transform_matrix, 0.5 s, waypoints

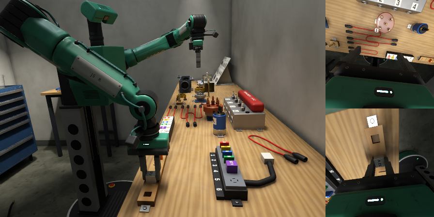R 443 -614 36, 0 0 -100, -100 -1 0, 27. L 589 19 297, 0 0 -100, 0 -100 0, 110. Base. Camera 581 -1149 377, -16 95 -26, 99 15 -7
right matrix: 0.009 -1.000 0.002 0.443 -1.000 -0.009 -0.001 -0.614 0.001 -0.002 -1.000 0.036; gripper: 0.027
left matrix: 1.000 0.000 -0.002 0.589 0.000 -1.000 0.002 0.019 -0.002 -0.002 -1.000 0.297; gripper: 0.110
base: 0.000 0.000 0.000

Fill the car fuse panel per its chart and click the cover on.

right matrix: 0.009 -1.000 -0.002 0.451 -1.000 -0.009 -0.001 -0.614 0.001 0.002 -1.000 0.073; gripper: 0.000
left matrix: 1.000 0.000 -0.003 0.589 0.000 -1.000 0.002 0.019 -0.003 -0.002 -1.000 0.296
